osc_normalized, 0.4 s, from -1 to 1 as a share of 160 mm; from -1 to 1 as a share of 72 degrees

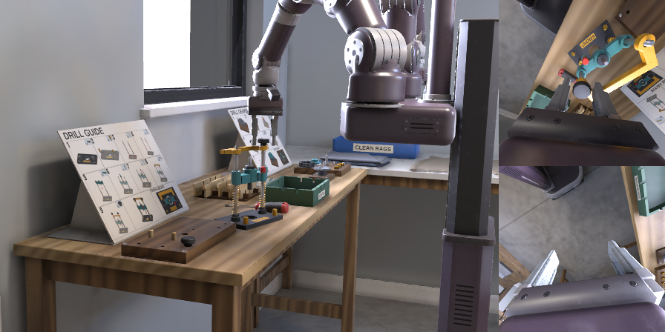R 50 -462 306, 0 0 -100, 96 -27 0, 94. L 408 -118 219, 1 0 -100, 91 41 1, 42. Base. Camera -156 1529 407, 34 -93 -15, -94 -35 2

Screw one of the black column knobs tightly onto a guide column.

[0.000, 0.000, 0.000, 0.000, 0.000, 0.000, -1.00, 0.002, -0.004, 0.004, -0.004, -0.002, 0.710, 0.10, 0.000, 0.000, 0.000]
